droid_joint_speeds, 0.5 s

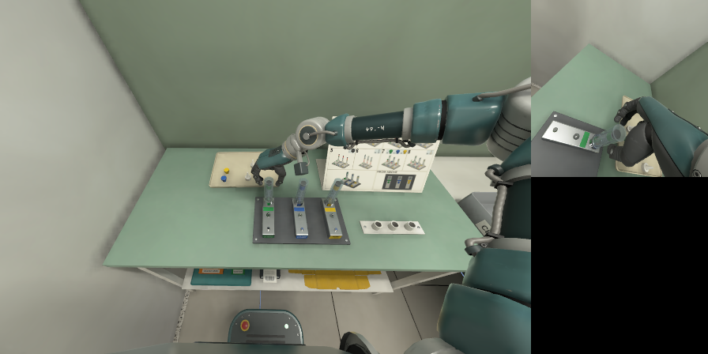R joints 112 37 -126 106 -56 30 147, 490 -6 1025, -1 1 -100, 20 98 0, 40, tips 14 18 124, 24 72 125, 7 74 125, -10 40 59, -21 40 54. Torso joints 761. Base. Camera 131 -2 1477, 64 1 -77, 2 -100 0

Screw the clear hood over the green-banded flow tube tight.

[-0.48, -0.19, 0.60, -0.64, 0.40, 1.22, -1.65, 0.58, 0.000, 0.000, 0.000, 0.000, 0.000, 0.000, 0.000, -0.002, 0.001, 0.000, 0.000, 0.005, -0.001, 0.000, 0.004, 0.000, 0.000, 0.000, -0.002]
